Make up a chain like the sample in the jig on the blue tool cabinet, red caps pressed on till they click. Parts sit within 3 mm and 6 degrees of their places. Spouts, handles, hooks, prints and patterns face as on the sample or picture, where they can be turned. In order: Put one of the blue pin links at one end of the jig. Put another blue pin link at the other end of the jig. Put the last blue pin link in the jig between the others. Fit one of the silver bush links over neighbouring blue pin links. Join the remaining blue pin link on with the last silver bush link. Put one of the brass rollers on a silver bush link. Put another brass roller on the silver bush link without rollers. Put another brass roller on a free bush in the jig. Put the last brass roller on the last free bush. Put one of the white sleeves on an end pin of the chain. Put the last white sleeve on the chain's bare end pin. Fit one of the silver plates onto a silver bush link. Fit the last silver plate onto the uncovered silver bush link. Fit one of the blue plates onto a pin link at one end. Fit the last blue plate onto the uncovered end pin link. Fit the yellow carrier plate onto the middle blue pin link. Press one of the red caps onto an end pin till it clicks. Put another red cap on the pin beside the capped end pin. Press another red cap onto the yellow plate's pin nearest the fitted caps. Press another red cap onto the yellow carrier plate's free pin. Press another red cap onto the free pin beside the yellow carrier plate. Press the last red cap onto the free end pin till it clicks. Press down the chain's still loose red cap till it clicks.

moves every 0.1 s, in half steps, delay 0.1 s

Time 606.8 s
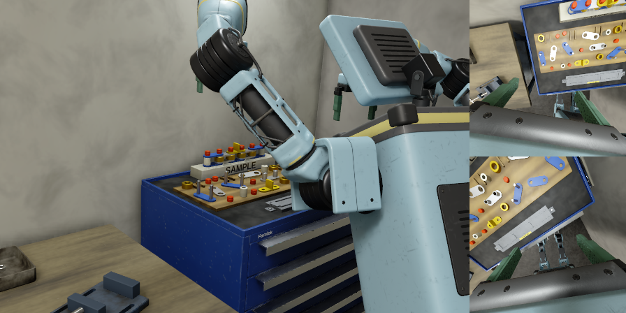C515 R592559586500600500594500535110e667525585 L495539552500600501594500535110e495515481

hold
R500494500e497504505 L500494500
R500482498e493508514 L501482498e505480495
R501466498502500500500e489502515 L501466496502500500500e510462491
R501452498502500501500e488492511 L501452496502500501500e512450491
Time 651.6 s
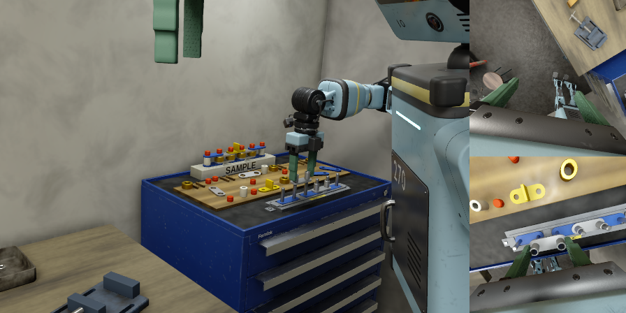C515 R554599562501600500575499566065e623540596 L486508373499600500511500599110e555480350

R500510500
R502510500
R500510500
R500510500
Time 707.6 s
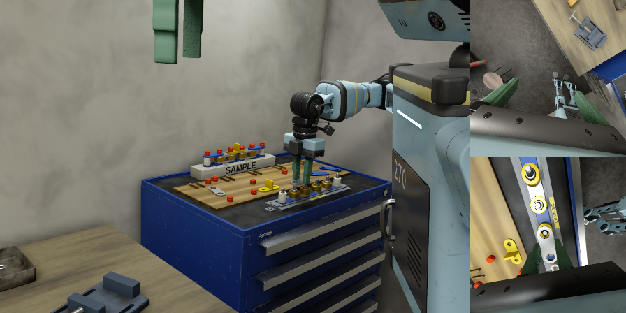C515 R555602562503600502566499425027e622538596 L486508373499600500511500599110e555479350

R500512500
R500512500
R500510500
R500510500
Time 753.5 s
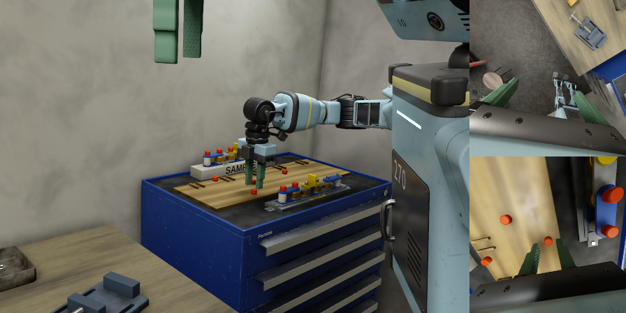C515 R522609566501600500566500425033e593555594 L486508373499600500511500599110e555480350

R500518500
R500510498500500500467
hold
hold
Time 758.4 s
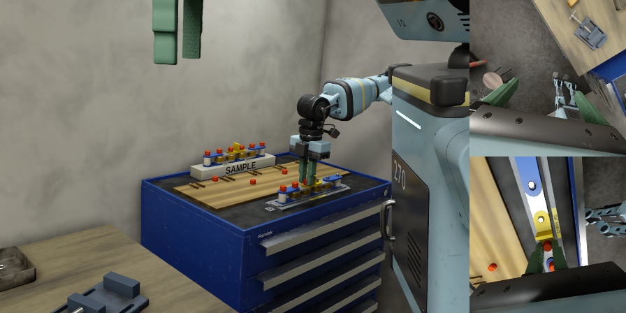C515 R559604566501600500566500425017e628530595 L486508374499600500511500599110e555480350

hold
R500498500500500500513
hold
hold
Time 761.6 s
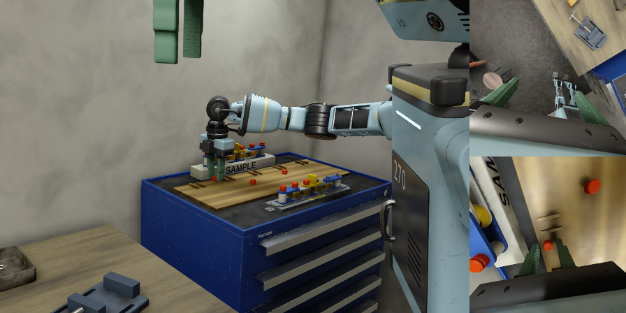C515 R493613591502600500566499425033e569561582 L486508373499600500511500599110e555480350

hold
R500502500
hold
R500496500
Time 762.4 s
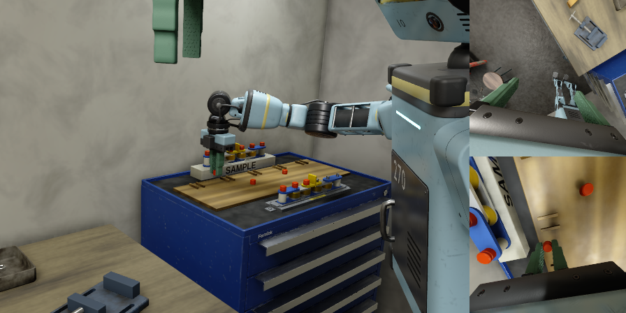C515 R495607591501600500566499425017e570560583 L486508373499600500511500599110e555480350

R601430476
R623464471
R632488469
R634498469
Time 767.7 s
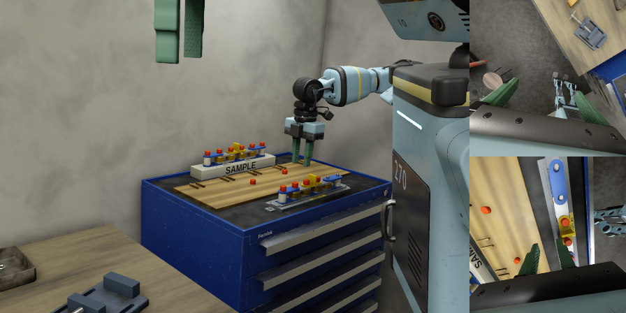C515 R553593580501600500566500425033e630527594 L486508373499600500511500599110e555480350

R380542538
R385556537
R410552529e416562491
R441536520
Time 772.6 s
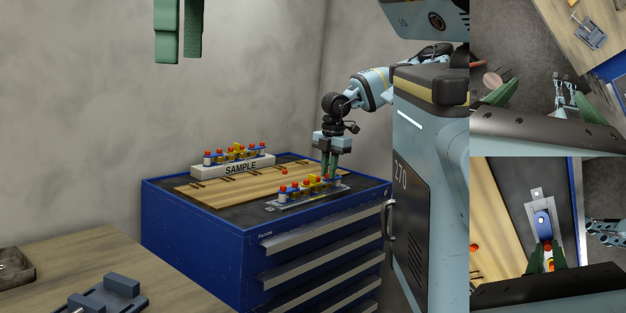C515 R578603583501600501566500425017e647514584 L486508373499600500511500599110e555480350

R500524500
R500522500
R500510500
R500500500
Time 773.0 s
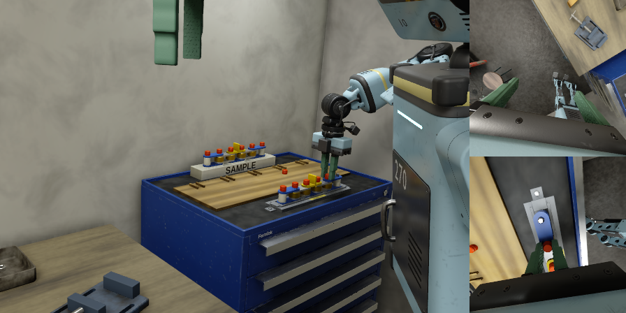C515 R578604583501600500566500425017e647514585 L486508373499600500511500599110e555480350

R500498500
hold
hold
hold
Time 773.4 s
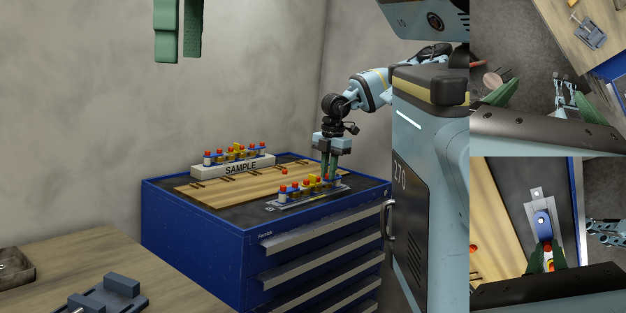C515 R578604583501600500566499425017e647514584 L486508373499600500511500599110e555480350

R500498500500500500513
hold
hold
hold
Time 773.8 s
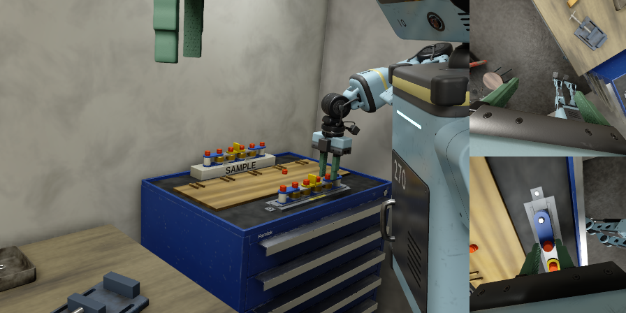C515 R578604583501600500566499425030e647514584 L486508373499600500511500599110e555480350

R500498500
R500484500
R500468502e513500493
R491462512
R476468530500500500503
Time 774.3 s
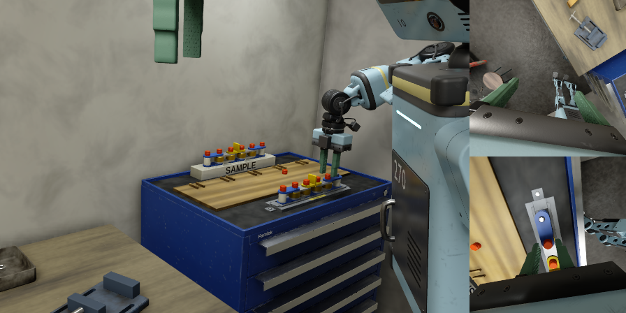C515 R578599583501600500566499425030e649514583 L486508373499600500511500599110e555479350

R458484557
R441496582
R432506594
R430514596
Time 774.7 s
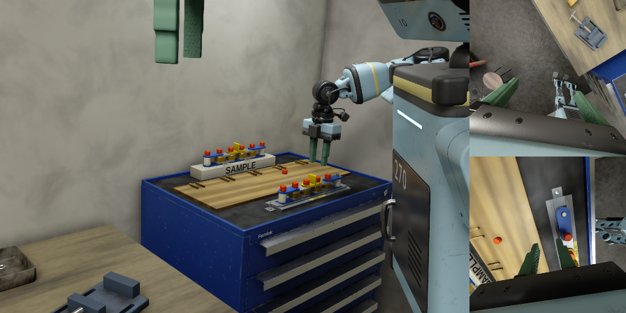C515 R570596595501600500566499425033e643518588 L486508373499600500511500599110e555480350

R432532594
R436548587502500501500
R450546567
R469532544
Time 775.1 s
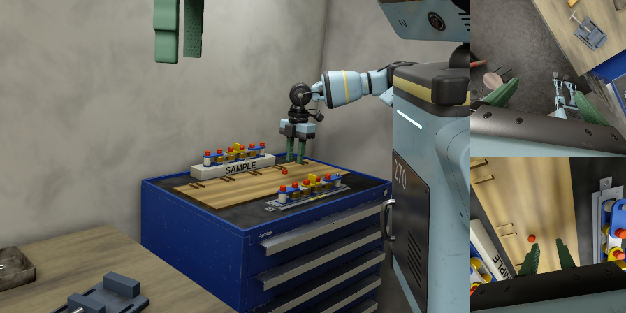C515 R555602614501600499566498425033e627530595 L486508373499600500511500599110e555480350

R485516522
hold
hold
hold
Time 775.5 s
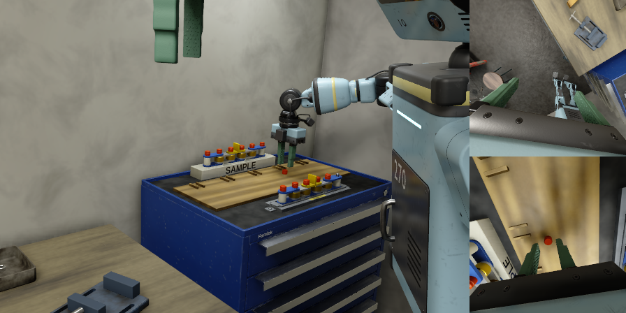C515 R551606620501600500566499425033e622535596 L486508373499600500511500599110e555480350

R500512500
R500522498
R500526498
R500524500
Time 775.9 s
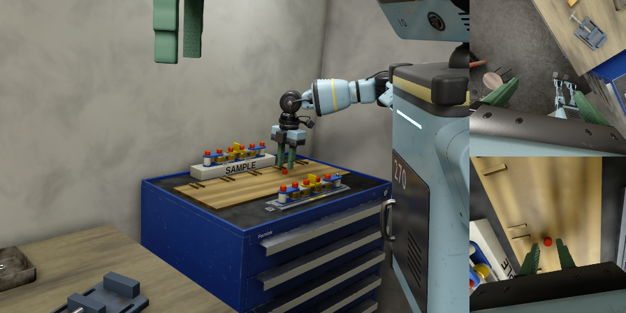C515 R551609620501600500566499425033e622535596 L486508373499600500511500599110e555480350

R500518500
R498510500500502500467
hold
hold
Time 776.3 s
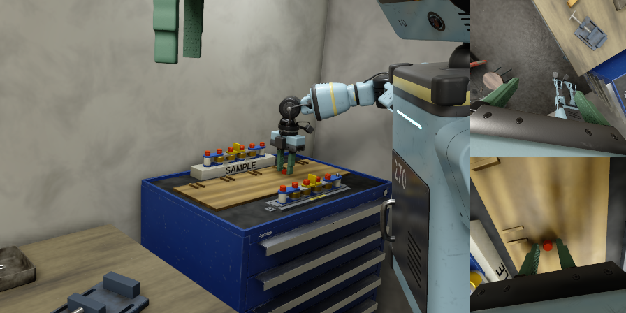C515 R551613620501600500566499425032e621536596 L486508373499600500511500599110e555480350

hold
R502498500
R502482500
R505460497
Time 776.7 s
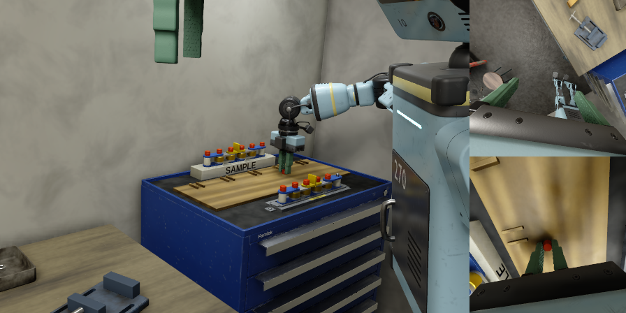C515 R551613620501600500566499425017e621536596 L486508373499600500511500599110e555480350

R523434482
R543420463e556452485
R569436445e576440474
R590468428500500498500e588434463
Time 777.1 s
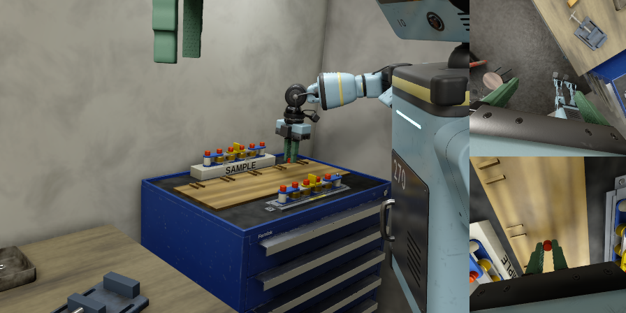C515 R555600616501600501566500425017e628529595 L486508374499600500511500599110e555480350

R601490421
R601500421
R591508425
R576512437
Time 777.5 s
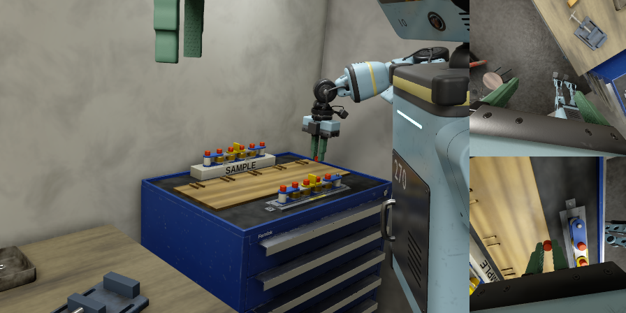C515 R576595601501600501566500425017e647515585 L486508373499600500511500599110e555480350

R550518460
R524522480
R509516494
hold
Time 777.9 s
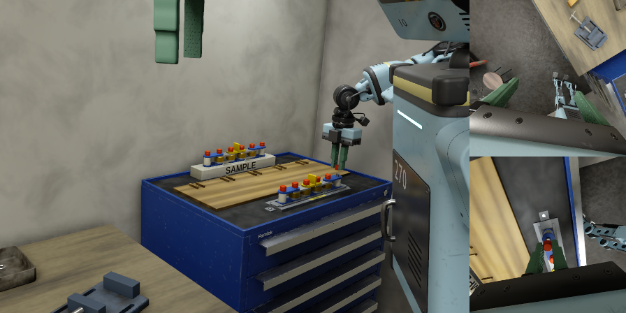C515 R587599591501600501566500425017e655510578 L486508373499600500511500599110e555480350

R500502500
R500500500
hold
R500502502
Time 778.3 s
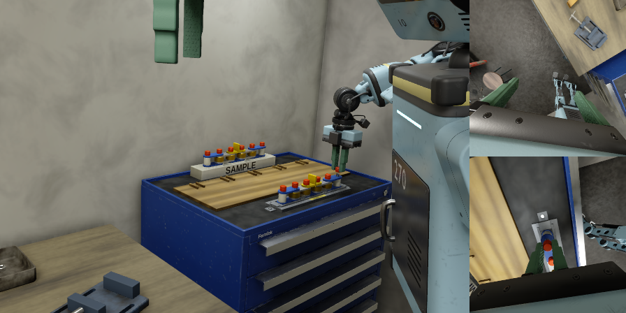C515 R588600591502600501566499425017e655510578 L486508373499600500511500599110e555480350

R500506502
R500508502e503510503
R498508500e501510504
R500510500
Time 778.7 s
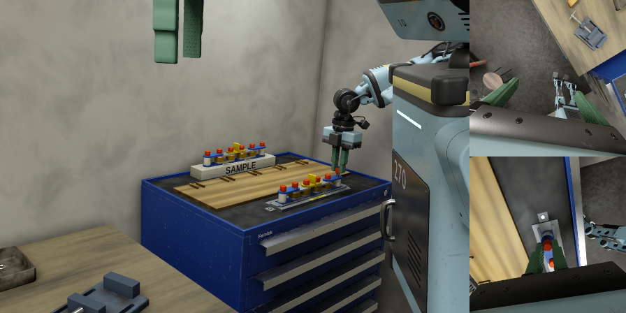C515 R588601591501600501566500425017e655511579 L486508373499600500511500599110e555480350

R500510500
R500510500
R500510500
hold
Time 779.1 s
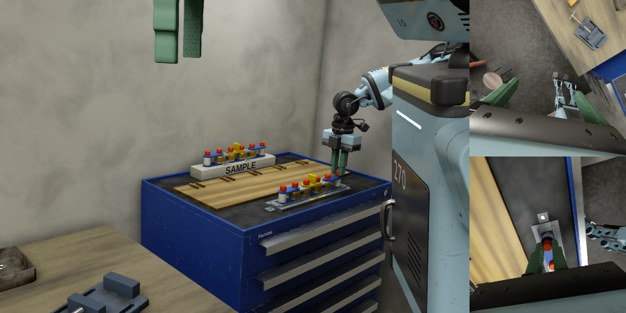C515 R588603591502600501566499425017e654512579 L486508373499600500511500599110e555480350

R500500500
hold
hold
hold
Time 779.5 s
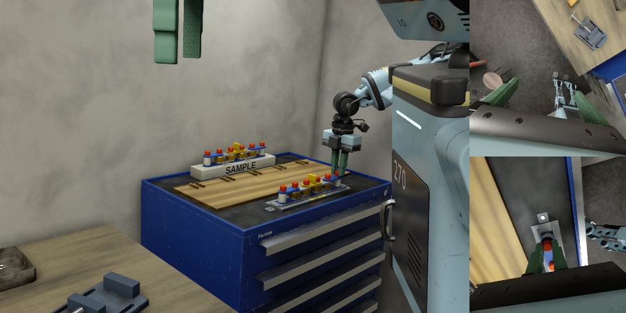C515 R588603591502600501566499425017e654511579 L486508373499600500511500599110e555480350

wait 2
R500508500
R500514500
R500518500
R500522500
R500522500
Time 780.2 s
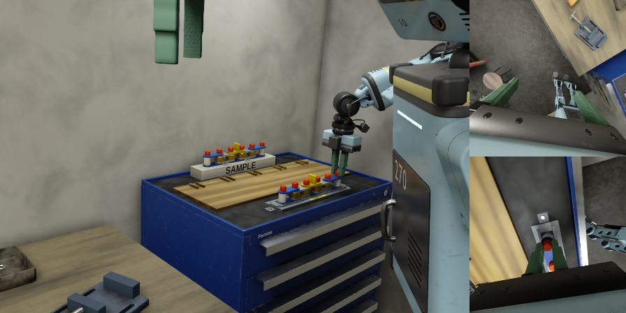C515 R588603591501600501566500425017e654512579 L486508373499600500511500599110e555480350

hold
R500512500
R500502500498498500500
R500500500
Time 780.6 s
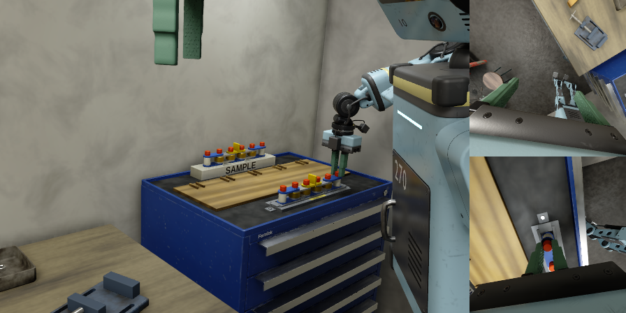C515 R588603591502600501566500425017e654511579 L486508373499600500511500599110e555480350

hold
hold
hold
R500500500498500500513
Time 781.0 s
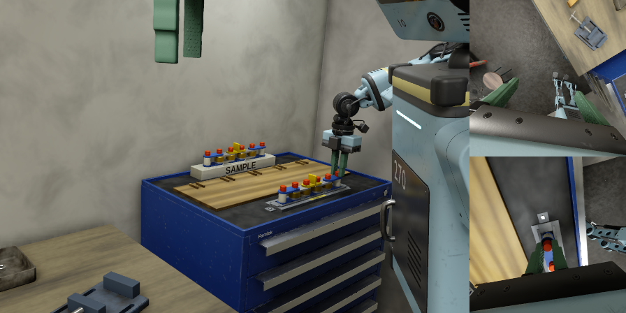C515 R588603591501600501566500425017e654511579 L486508373499600500511500599110e555480350

hold
hold
hold
R500496500
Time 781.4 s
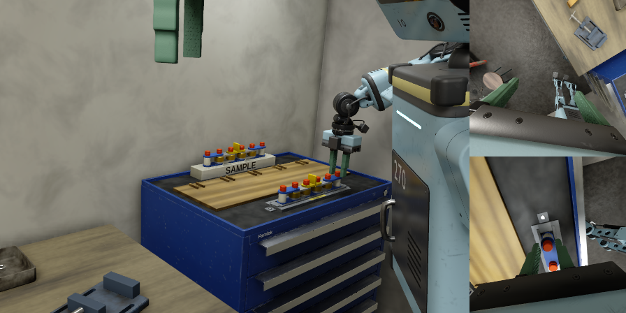C515 R588603591501600500566499425030e654512579 L486508373499600500511500599110e555480350

R500482500
R498464499500500500470
R484454485
R468454468
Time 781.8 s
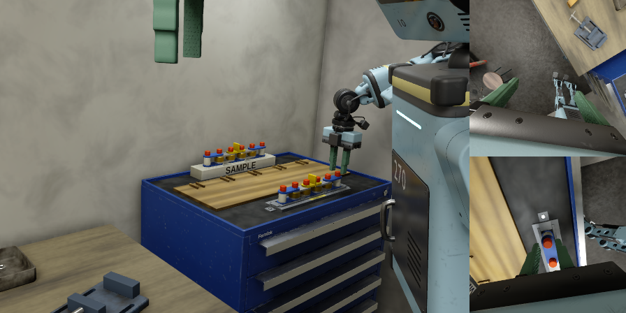C515 R587598591501600500566499425020e655510578 L486508374499600500511500599110e555480350

R441472448
R418490429e436534552
R408500421e414554561
R407502419e401566560
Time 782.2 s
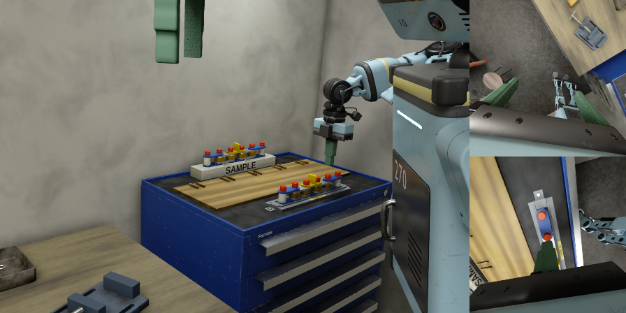C515 R575593580501600500566499425000e648513584 L486508373499600500511500599110e555480350

R409512418e386586555
R413520426500500500500
R433526444
R458526462
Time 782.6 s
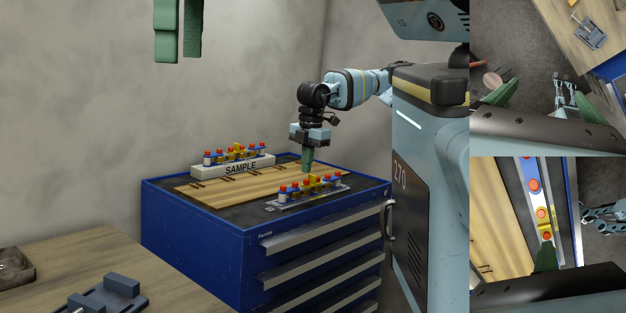C515 R556595563501600500566500425000e624531595 L486508373499600500511500599110e555480350

R479516482
R494506493
hold
hold
